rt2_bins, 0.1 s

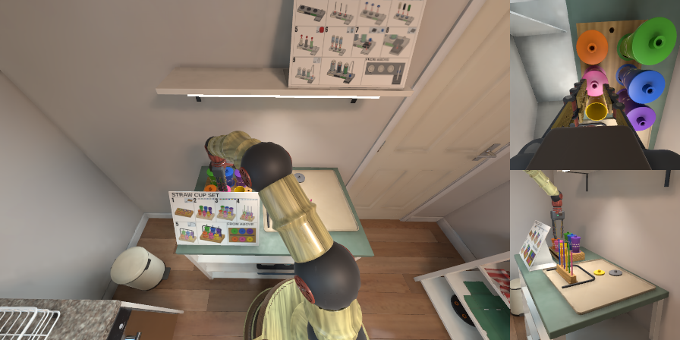R 613 367 169, 0 0 -100, 100 -4 0, 34. Base. Camera 59 198 915, 67 0 -75, 1 -100 0

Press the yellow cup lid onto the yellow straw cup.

0 131 117 141 128 128 128 184 128 128 128
